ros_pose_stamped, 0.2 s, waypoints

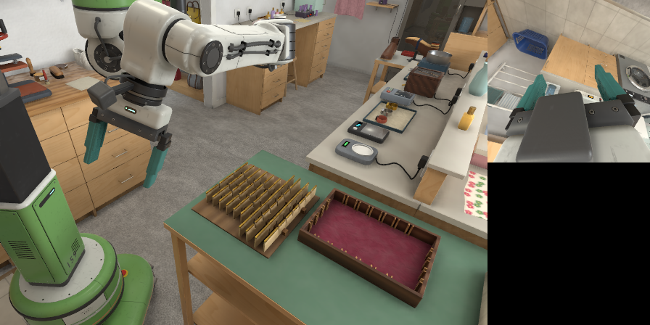R 445 -335 1300, -32 -25 -91, 94 -17 -29, 94. Base. Camera 652 -738 1616, -1 81 -59, 100 4 4
pose: {position: {x: 0.4449, y: -0.3353, z: 1.2999}, orientation: {x: -0.735, y: -0.645, z: 0.210, w: 0.011}}
gripper: {position: 0.0940}
base: {forward: 0.0000, left: 0.0000, turn_left: 0.000}

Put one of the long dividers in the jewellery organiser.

pose: {position: {x: 0.4450, y: -0.3341, z: 1.3002}, orientation: {x: -0.735, y: -0.645, z: 0.211, w: 0.011}}
base: {forward: 0.0009, left: -0.0054, turn_left: 0.007}
